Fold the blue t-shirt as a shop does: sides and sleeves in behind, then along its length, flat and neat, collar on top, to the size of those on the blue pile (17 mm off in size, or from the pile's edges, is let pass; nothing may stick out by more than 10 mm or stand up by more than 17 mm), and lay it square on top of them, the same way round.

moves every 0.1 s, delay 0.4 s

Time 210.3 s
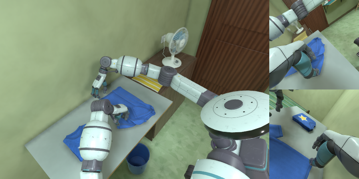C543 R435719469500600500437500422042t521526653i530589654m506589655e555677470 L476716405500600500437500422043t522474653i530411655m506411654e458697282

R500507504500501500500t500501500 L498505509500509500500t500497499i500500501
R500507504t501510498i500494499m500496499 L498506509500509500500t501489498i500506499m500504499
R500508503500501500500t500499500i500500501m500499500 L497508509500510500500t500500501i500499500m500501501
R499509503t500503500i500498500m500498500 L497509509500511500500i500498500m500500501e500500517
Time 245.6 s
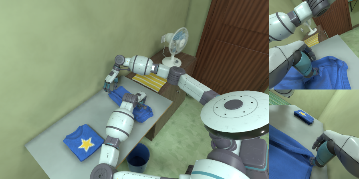C543 R452729492493599492431489429036t522530653i530586654m506587654e575687484 L511733456508598519461520410037t522471653i530413654m506413654e463710317

R507488504500501501500 L508499510498503501500
R508487504 L508498509498503501500
R510485504500502502500 L507497509498503501500
R511484505500503502500 L507496508499503501500
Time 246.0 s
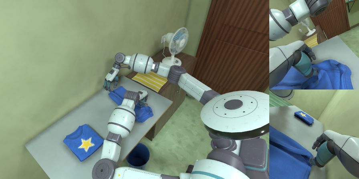C543 R453725493494600492431490429036t522530653i530586654m506587654e576685484 L515734460508598516459518411037t522471653i530413654m506413654e465709324

R513484506501503502500 L505495506499503501500e502493510
R513483506501503502500 L503494505500504500500e501492508
R514482506502503502500 L501491504500503500500e501493507
R515483507502504503500 L498489502499502500500
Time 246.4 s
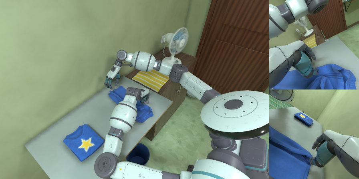C543 R456719495492599493430489430036t522530653i530586654m506587654e580683487 L518733464507599513454515412037t522471653i530413654m506413654e466707330

R515483507501504503500 L494485501
R515484507501504503500 L491482500499501501500
R514484507502504502500 L488480499499500501500
R513485506502503502500 L486479498498499501500
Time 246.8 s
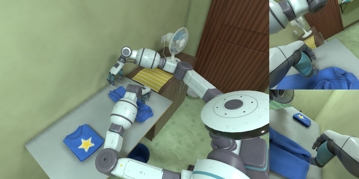C543 R462712497489599495427489433036t522530653i530586654m506587654e589681491 L519730466507599512450514415037t522471653i530413654m506413654e467705334

R512486505501503502500 L484478498498499501500
R512488505501503502500 L485479498498499501500
R510490505501503502500 L486481498498498501500e497484499
R508492504 L487484498e497484498
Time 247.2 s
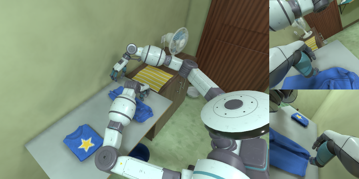C543 R468705501485599499423487437036t522530653i530586654m506587654e599678494 L516723466507599511449513415037t522471653i530413654m506413654e467701335

R505495502501501501500 L490488498499499501500e498489498
R503496501 L493493498
R502499501500501500500 L497497499
L499499500500499500500
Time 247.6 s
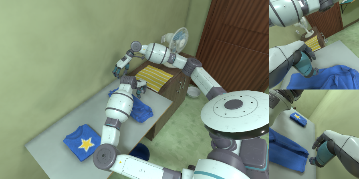C543 R472700503481598502421486441036t522530653i530586654m506587654e606677496 L510714465505600508451510414037t522471653i530413654m506413654e465694335

hold
hold
Rt500501500i500499500m500499500 L500500499t500498500i500501500m500501500
R501499499t500504500i500495500m500495500 L499500497500501500500t500495500i500504500m500505500
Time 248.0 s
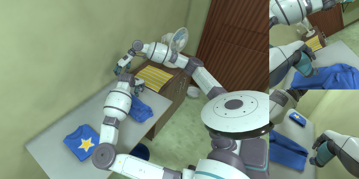C543 R474698503481598503420486441036t522530653i530586654m506587654e608676497 L506710464504600507451508413037t522471653i530413654m506413654e465691334

R503499499499499501500 L498500495501502499500
R505499498t500504500i500495500m500495500 L497500492502502499500t500496500i500504500m500505500
R507501497t500503500i500495500m500495500 L496500490502502499500t500496500i500504500m500505500
R508500496499499501500t500503500i500495500m500495500 L495500488502502498500i500504500m500505500
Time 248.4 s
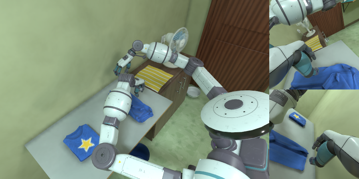C543 R474698503481598503420486442035t522531653i530585654m506586654e608676497 L506710464504600507452508413035t522470653i530414654m506414654e465691334

R509500496498499501500t500503500i500495500m500495500 L494500486503503497500t499497500i500504500m500505500
R510501495498499501500t499503500i500495500m500495500 L493501484503504497500t499496500i500504500m500505500
R511501493498499501500t499504500i500495500m500495500 L493502483504504498500i500504500m500505500
R512501493497498501500t500504500i500495500m500495500 L493502483504504498500t500496500i500504500m500505500
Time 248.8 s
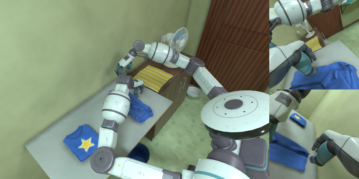C543 R476698502480598502421485441023t522535653i530579655m506579654e610677497 L505710461506599510449511415024t522464653i530420654m506421654e464693331

R513501492497498501500t500504500i500497500 L493503482504504497500t500496500i500504500e497512480
R513503491497498501500t500504500e516502502 L492503482503504496500t500496500i500504500e497511479
R514503490497498502500t500504500 L492505481503504496500t500500499i501500500e498513479
R513503488497498502500t500501500i500498500m500499500 L493505482504504497500t501493498i500504499m500503499
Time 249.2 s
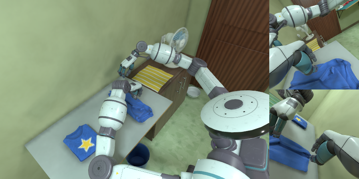C543 R481698500478597499422481440013t521539653i530572655m506573655e615679498 L502711454510598515445518418014t521460653i530424654m506427654e462698323

R514505488497498501500t501507498i500494498m500497499 L493507483504504497500t500499500i500501500m500500501
R514505486496498501500t500502500i500501500m499500500 L493508484504504497500t500499500i500501500m500501500
R514506485496498502500i500502500m500501500 L493509485504504497500t501490497i500507497m500503498
R513508484497498502500 L494510487503503497500t500501501i500500501m500499500
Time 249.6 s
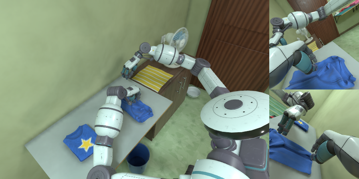C543 R486699495475597494424477439006t522544653i530570655m506570654e622680499 L499712446515597520442525423007t521457653i530428654m506430654e461704314

R513508483497498501500 L495511489503503496500t500501500i499500500m500499500
R512510482496497501500 L496513490503503497500t500494498i499504498m500501499
R512511481496497501500 L497514492503503497500t500502501i500499500m500499500
R511512479496498502500 L497514493502502498500
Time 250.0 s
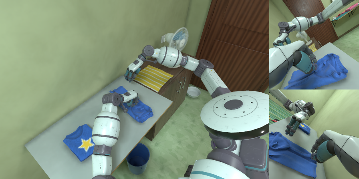C543 R492701489473596489427472438003t522546653i530569654m506570654e629683499 L496716440521595525439533428000t522450651i530433653m506433653e461711306

R510512477496498502500 L498515495502502498500e503510492
R510513477496497501500 L499515496502501498500m500499501
R509514476497497501500 L499514498502501498500
R508515476497498501500 L499514498501501498500
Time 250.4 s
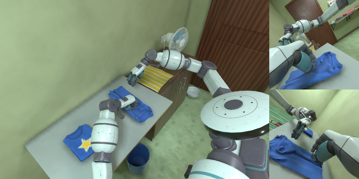C543 R497706480472595484429468437003t522546653i530570654m506570654e636686499 L495721436526592529438539432000t522451652i529432653m506431653e463718301

R508515476497498501500 L499513499501501498500
R507515476497498501500 L500512500
R506515476497498501500 L500510500501500499500
R506515477497497501500 L500507500
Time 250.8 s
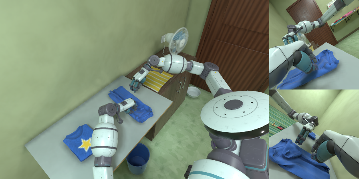C543 R501711470470593479432464436003t522546653i530570654m506570654e641689499 L495727435529591531438542434004t522454653i530430654m506430655e465723298

R505515478497498501500 L500506500
R505514479497498501500 L500504501
R504513481497498501500e504503499
R503512482
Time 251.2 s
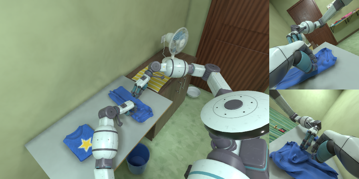C543 R504717459469592474434460436003t522546653i530570654m506570654e645692498 L495732434531590532438545435004t522454653i530430654m506430655e466727297

R503510484498499501500
R503511484 L500500500501500499500
R502511485499498500500m500504502 Lm499496501
R501510486m500508503 Lm499493502
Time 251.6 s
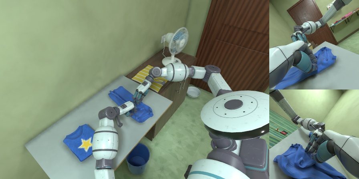C543 R505723450469590470437457436003t522546653i530570654m506570654e647694498 L495733435531590532438545435004t522454653i530430654m506430655e467728296

R500507489499498500500m499512505 Lm499491502
R499505493m499514506 Lm499489503
Rm499516506 Lm500489503
R497502498m499515506 Lm500490503
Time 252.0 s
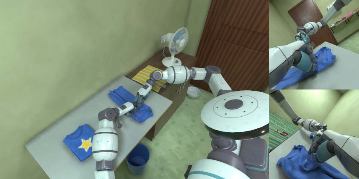C543 R507726445468589468438455436000t522546653i530570654m506561650e648696497 L494733434532589534439546436001t522454653i530430654m506436653e467729295

Rm499513505
hold
Rm499511503 Lm501495501
Li500499501
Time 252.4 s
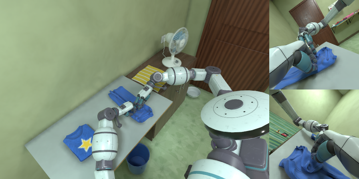C543 R507728443467589467439454436002t522546653i530570654m506568653e649697497 L494733435533588533440547435004t522454653i530430654m505430654e467729296

hold
Rm498510503 L505501501
Lm501496501
hold
L506501501
hold
Lm500497501
Rm499509503
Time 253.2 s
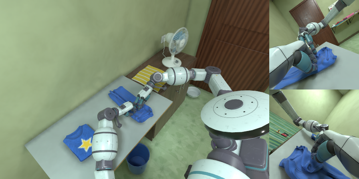C543 R507728443467589467439454436004t522546653i530570654m505571655e649697497 L493733435533588533440547435005t522454653i530430655m506428655e467729296

hold
Li500500499
Li500499499m500497500
hold
Rm500510503 Lm501498501
L505501501i500497501
hold
R498500501 L504501501499502503500i500496502
R501500502501500498500m499510503 L503501500
R502500504 L503501500499502503500
R503499505m499507502 L502501500499502504500
R503499506500500499500m499504501 L501501500m500500499
R503499506m499502501 L500501500i500501499
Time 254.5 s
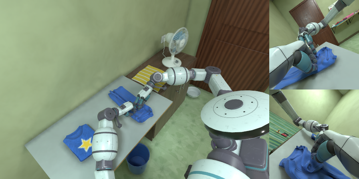C543 R507728443467589467439454436004t522546653i530570654m506571655e649697497 L493733435533588533440547435005t522454653i530430654m506429655e467729296

Rm499499500 L500501499i500502499
Rm499497499 Lm501502500
Rm499496499 L501500499500501501500
Rm500496499
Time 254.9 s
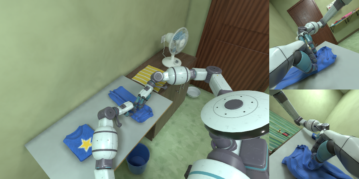C543 R509728444469589468438455435007t522546653i530570654m506577657e650696497 L493733435531589532438545436007t522454653i530428655m506427655e467728297

Rm500497499 Lm500501500
Le494488497
Rm500499499 Le490477494
Lm500499500e489472493
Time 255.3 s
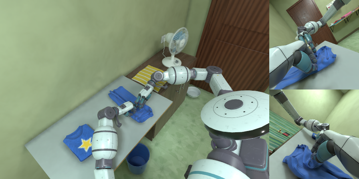C543 R510728445469589467438455435005t522546653i530570654m505574656e650696497 L493733435530590532437544436004t522454653i530430654m506430654e467728297

Le490473493
R500500500500500499500 Lm499499500e490473494
Le491473495
R500500500m500501501
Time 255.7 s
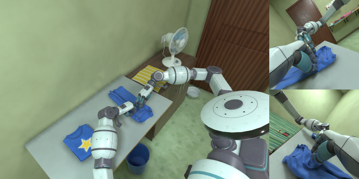C543 R510728445469589467438455436004t522546653i530570654m505570654e650696497 L493734435530590531437544436004t522454653i530430654m506431654e465723296

Lm500499500
Le499497499
hold
hold
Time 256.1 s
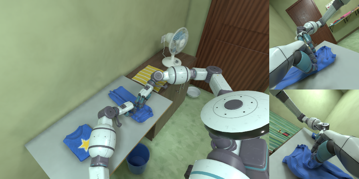C543 R510728445470590467438456436003t522546653i530570654m505570654e650696497 L493733435530590532436544436004t522454653i530430654m505430654e461711293

hold
Rm501500499 L500502500
L500503500m501500500
L500504500500500499500
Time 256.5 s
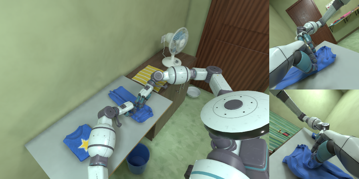C543 R510728445470590467438456436004t522546653i530570654m505570655e650696497 L493733435530590532436544436004t522454653i530430654m505429654e460709293

L500504500500499499500
L499504500501499499500
L499503500
Lt499500500
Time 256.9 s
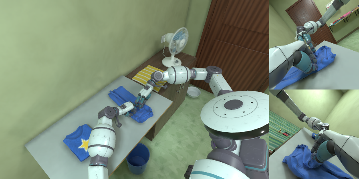C543 R510728445470590467438456436004t522546653i530570654m506570654e650696497 L493734435530590532436544436005t522454653i530430654m506429654e460710293

L500501500
hold
hold
L501501500
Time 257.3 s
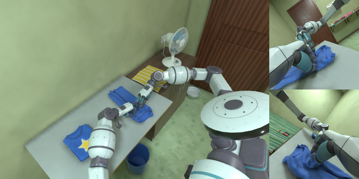C543 R510728445470590467438456436004t522546653i530570654m506570654e650696497 L493735435531589533438545436004t521454653i530430654m506429654e461711292

L501502500
L501503501
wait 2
Lt500502500
L500503501t500502501
hold
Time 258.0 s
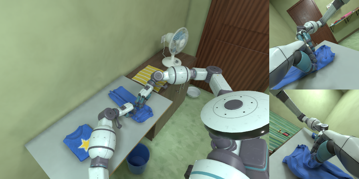C543 R510728445470590467438456436004t522546653i530570654m506570654e650696497 L493736435531589533438545436003t521453653i530430654m506429654e461712292

Lt500503501
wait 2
Lt500504501
hold
Lt500505501
hold
R501501501
R502502501500500501500 L501503500
R503503501 Lt500505501
R503504500499500501500
R503505500
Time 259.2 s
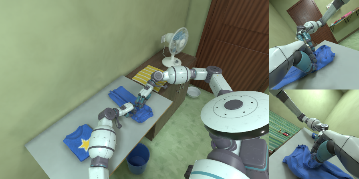C543 R510728445470590467438456436004t522546653i530570654m506570654e650696497 L493736435531589533438545436003t521453653i530430654m506429654e461712292

R502506501499500501500 Li500499500m499500500
R502505501499500501500 Lt501498500i500502500m499501500
R502506500499500501500 Lt501493498i500505498m500502499
R502506500499500501500 Lt501490497i500507498m500503499
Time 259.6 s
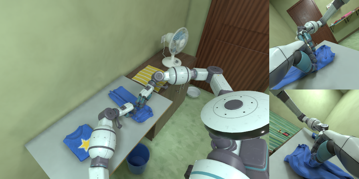C543 R511729446469589467438455436004t522546653i530570654m506570654e652696497 L494736435531589533438545436004t521454653i530430654m506429654e461712292

R502506501499500501500 L501503501t501494498
R501506501 Lt501497499i500502499
R501506500499500501500 Lt500499500i500501500
R501506500 Lt500501500
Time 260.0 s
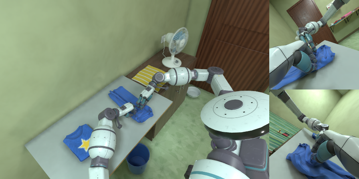C543 R512731446467588466439453436004t522546653i530570654m506570654e654697496 L493736435531589533438545436000t522450652i530432654m506430654e461712292

R501506501 L500502501t500502501i499500500m500499500
R500506501499500501500 Lt500502501
R500504500 L500503501t500503501i500499500m500499501
R500502500500500500500
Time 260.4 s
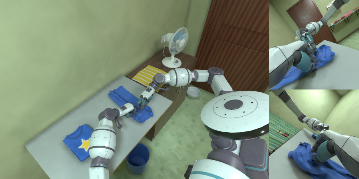C543 R512734446466587465440451437004t522546653i530570654m506570654e655699496 L494737435531589533438545436000t522448651i530433654m506432653e461712292

Lt500504501
hold
hold
Lt500505502
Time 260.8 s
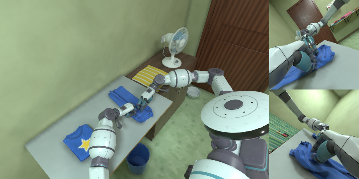C543 R513736446465586464440450438004t522546653i530570654m506570654e655700496 L494737435531589533438545436000t522448652i529432654m506431654e461712293

R501501502
R502502503 Li500499501
R503502504
R503502504 Lt500504501
R503501504 Li500501500
R503502503t500499500
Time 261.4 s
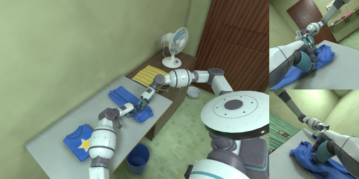C543 R513736446465587464440450437003t522546653i530570654m506570654e656700496 L494737435531589533438545436000t522449652i530431654m506430654e461712293

R503502503
R502502503
R502502504m499500501
R503502504
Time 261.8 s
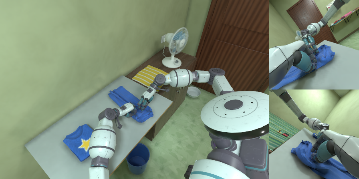C543 R514737447465587464440450437003t522546653i530570654m506570654e657699495 L494737435531589533438545436000t522449652i530431655m506430654e461712293

R503502504
R503501504
R503501504
R503502504t500499501
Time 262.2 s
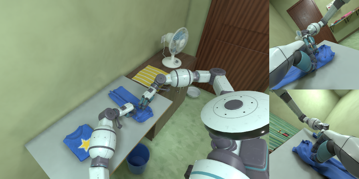C543 R516737449465587464440450437004t522546653i530570654m506570654e658699495 L494737435531589533438545436000t522449652i530431655m506430654e461712293

R503502503
R503502503
R503502504
R503502504
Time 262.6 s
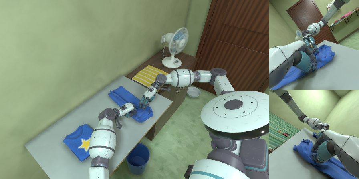C543 R517738450465587464440450437004t522546653i530570654m505570655e660699495 L494737435531589533438545436000t522449652i530431655m506430654e461712293

R503502504
R503503503
Rt499498500
Rt499497500
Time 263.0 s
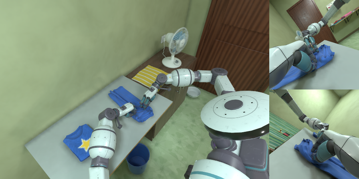C543 R518738452465587464440450437003t522547653i530570654m505570655e661699495 L494737435531589533438545436000t522449652i530431655m506430655e461712293

Rt500495501
Rt500495501
R500500501t500494501
R500496501t500494502
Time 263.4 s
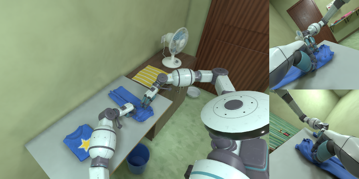C543 R520739453465587464440450437001t521549652i530570654m505570655e662698494 L494737435531589533438545436000t522449652i530431655m506430655e461712293

R499492501t500494502
R498489502 L501503500
R497487503t500499500
R494486504t500503499
R492487504
R490489505
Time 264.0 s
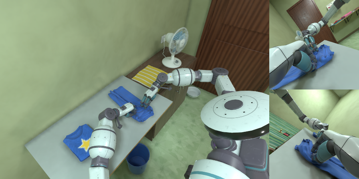C543 R520737453465587464440450437006t521543654i530570654m505570655e662698494 L494737435531589533438545436000t522449652i530431655m506430655e461712293

R488490507499500500500
R487492509
R487494509t500501500
R488496508
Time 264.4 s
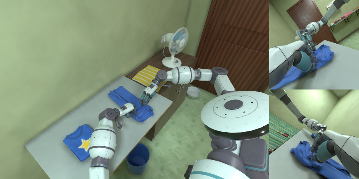C543 R517731454465587464440450437005t521544654i530570654m505570655e660697495 L494737435531589533438545436000t522449652i530431655m506430655e461712292

R489497507
R493499504
hold
hold
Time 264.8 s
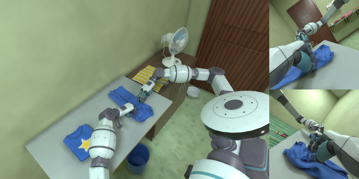C543 R512728458465586463440450438004t521545653i530570654m505570655e655698496 L494737435531589533438545436000t522449652i530431655m506430655e461712292

hold
R504499500501500499500 L501502502499498500500
R507497499502500498500 L501501502498497500500
R510496498503500497500 L501501502497496501500
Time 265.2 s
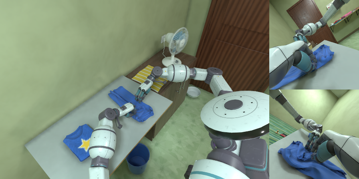C543 R509727459466586463440450438004t521546653i530570654m505570655e652699496 L494737435531589533438545436000t522449652i530431655m506430655e461712292

R512496497504500497500 L501501501497496503500
R513496496504500496500 L501501501497495503500
R514496495505500496500 L501502501496495503500
R515497494505500496500 L501502501496495503500
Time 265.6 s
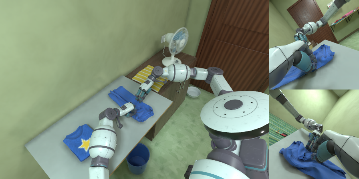C543 R511726459467587465439451437004t521546653i530570654m505570655e653698496 L494737436530590532439544434000t522449652i530431655m506430655e461711292

R515498492505500495500 L501502502496495503500
R515500491505500495500 L501502502496494503500
R515502490505500495500 L501502501495494504500e496481501
R515502490504500496500 L500502501495495504500
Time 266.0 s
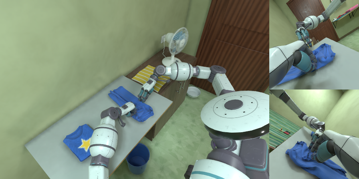C543 R517725458471591470437459434004t521546653i530570654m505570655e657694496 L494737436524592529442538428000t522449652i530431655m506430655e459707292

R515503489504500496500 L500502502496495503500
R513504489504500496500 L501502501496495502500
R511504489504500496500 L500502501496495502500
R510504490503500497500 L500502501497496502500
